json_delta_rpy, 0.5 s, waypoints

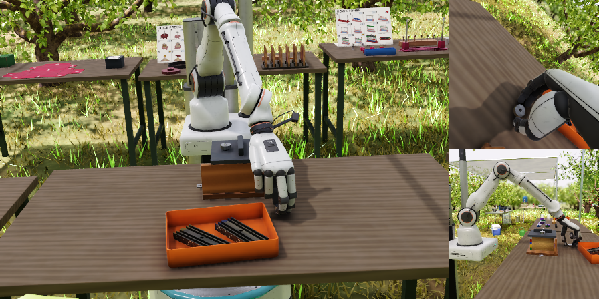R 715 219 24, 0 0 -100, 97 25 0, 38, tips 22 38 176, 34 96 178, 9 98 177, -14 57 92, -31 56 83. Base. Camera 2033 118 667, -94 -3 -34, -2 100 -5

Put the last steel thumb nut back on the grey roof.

{"arm": {"position": {"x": 0.0, "y": 0.0, "z": -2.0}, "grip": 0.19, "thumb": {"thumb_x": 0.0, "thumb_y": 5.5, "thumb_z": 0.9}, "index": {"index_x": 0.0, "index_y": -8.4, "index_z": 0.4}, "middle": {"middle_x": 0.0, "middle_y": -9.6, "middle_z": 1.0}, "ring": {"ring_x": -0.4, "ring_y": 0.1, "ring_z": 2.1}, "little": {"little_x": 0.2, "little_y": -0.6, "little_z": 1.5}}, "base": {"forward": 0.2, "left": -0.1, "turn_left": 0.0}}
